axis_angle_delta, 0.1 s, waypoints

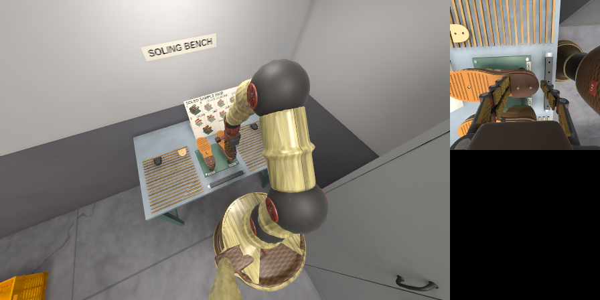R 464 -73 160, -1 0 -100, -100 1 1, 74. Base. Camera 39 162 956, 48 -22 -85, -41 -91 0

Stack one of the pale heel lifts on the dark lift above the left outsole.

position: 0.0 0.0 1.5; rotation: 0.03 -0.34 0.94 0.6
base: 0.1 0.0 -0.1
